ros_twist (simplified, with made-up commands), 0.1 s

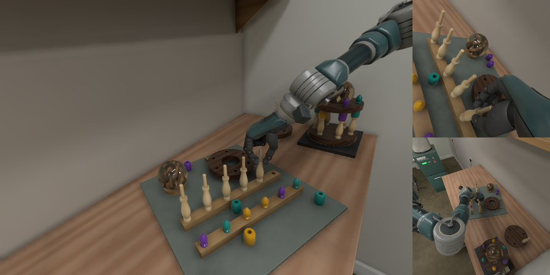R 485 -155 105, 0 -1 -100, 97 26 0, 9, tips 15 34 124, 24 57 125, 6 59 125, -10 40 63, -21 40 56. Base. Camera 300 300 421, 57 -70 -44, -80 -60 -9

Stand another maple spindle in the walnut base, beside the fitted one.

twist: {linear: {x: -0.002, y: 0.006, z: 0.023}, angular: {x: 0.00, y: 0.00, z: 0.00}}
gripper: {position: 0.000}
thumb: {thumb_x: 0.000, thumb_y: 0.000, thumb_z: 0.000}
index: {index_x: 0.000, index_y: 0.000, index_z: 0.000}
middle: {middle_x: 0.000, middle_y: 0.000, middle_z: 0.000}
ring: {ring_x: 0.000, ring_y: 0.000, ring_z: 0.000}
little: {little_x: 0.001, little_y: 0.010, little_z: -0.008}
cmd_vel: {linear: {x: 0.000, y: 0.000}, angular: {z: 0.00}}
